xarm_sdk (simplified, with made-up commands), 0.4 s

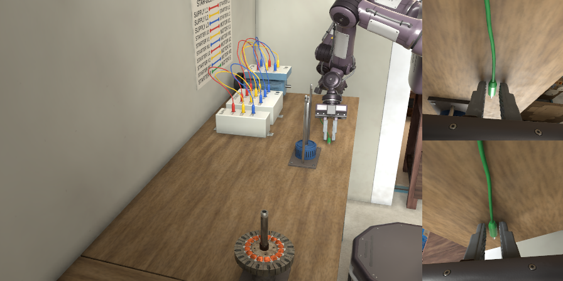R 393 -293 15, -23 -47 -85, 90 -44 0, 19. L 381 129 15, -6 52 -85, -99 -10 0, 19. Base. Camera 271 1537 667, 34 -84 -43, -93 -36 -5
right.set_servo_cartesian([393.3, -293.2, 15.5, 179.9, 31.9, 63.7])
right.set_gripper_position(145)
left.set_servo_cartesian([381.4, 128.9, 15.5, 179.8, 31.8, -84.1])
left.set_gripper_position(144)
base.move(0.0, 0.0, 0.0)

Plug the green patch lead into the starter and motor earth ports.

right.set_servo_cartesian([392.9, -293.3, 14.6, 179.8, 31.8, 63.7])
right.set_gripper_position(0)
left.set_servo_cartesian([381.5, 129.3, 15.0, 179.8, 31.8, -84.1])
left.set_gripper_position(0)
base.move(0.0, 0.2, 0.0)
